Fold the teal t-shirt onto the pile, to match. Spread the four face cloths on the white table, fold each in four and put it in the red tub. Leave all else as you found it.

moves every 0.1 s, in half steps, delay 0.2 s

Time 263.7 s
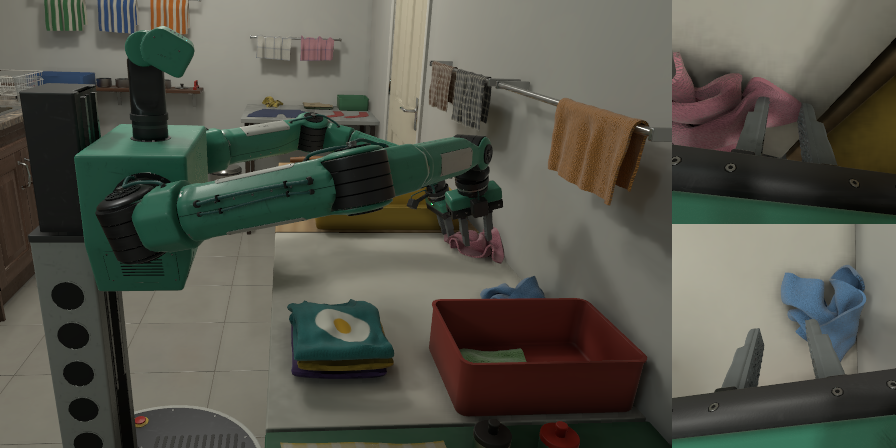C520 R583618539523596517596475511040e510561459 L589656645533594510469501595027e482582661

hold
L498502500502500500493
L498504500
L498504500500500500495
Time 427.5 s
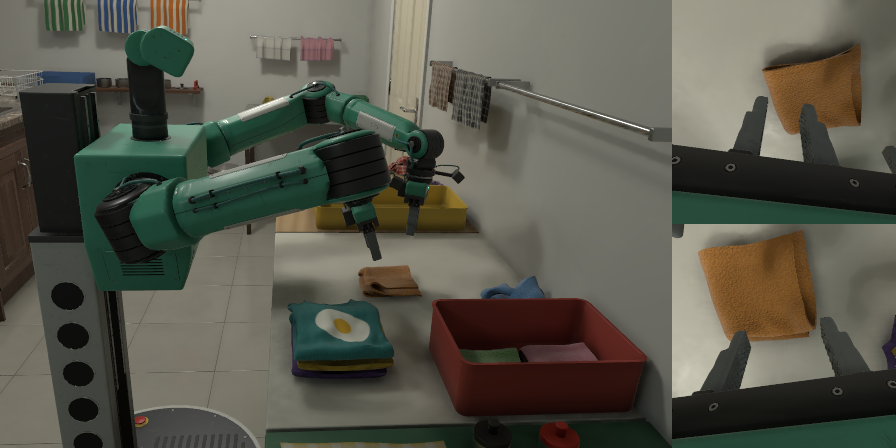C520 R527631549530595503513499401066e507555457 L550626576492599491470489405030e486558644

R500498508500498506500 L498490547492532492500
R503500511500498506500 L497490543494532492500
R508504517499500510500 L498488541499532489500
R513508524499500512500 L496490538499532487500
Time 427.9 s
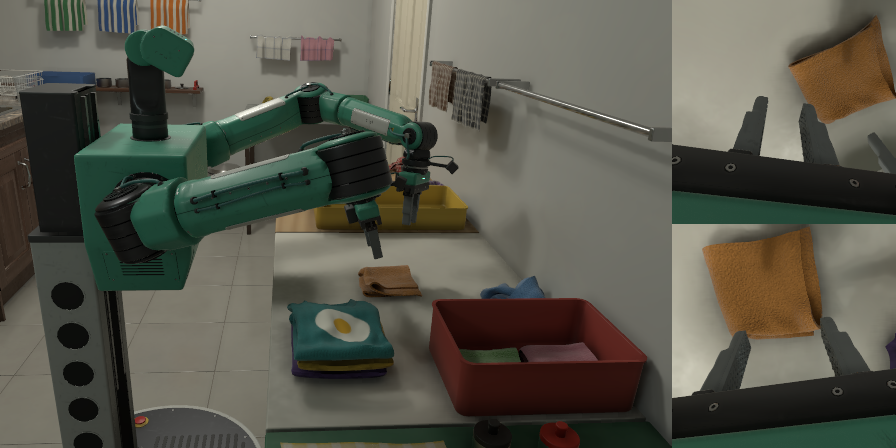C520 R528631551525597503514500401066e508557459 L550624587495599487448486416030e481560654

R515510529499498512500 L497490536499532489500
R517514531497498512500 L497492534499532489500
R517516531499500512500 L498490532499532487500
R515516531499500510500 L496490530499530487500e482502522
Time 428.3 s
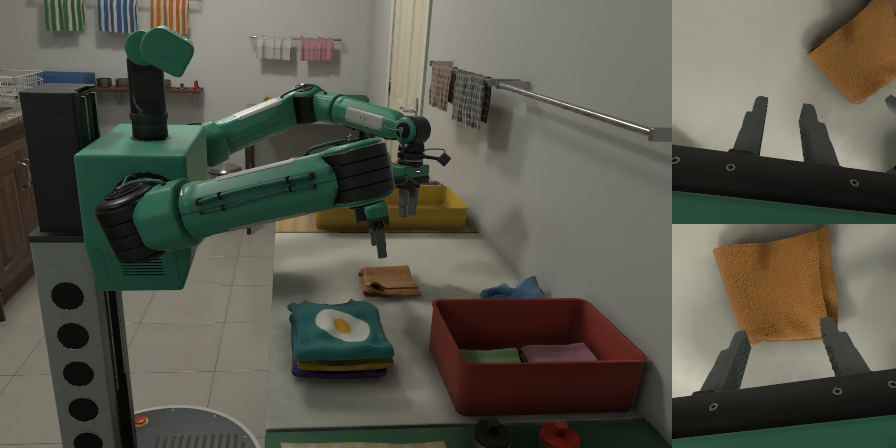C520 R531633557516599502515499401066e511561466 L550623595501599486428491431030e477562661

R514516526499498510500 L496492526501530490500
R510518519499498510500 L496492524501532490500
R505518512499500510500 L498492522501532488500
R503516505 L499494520503532488500
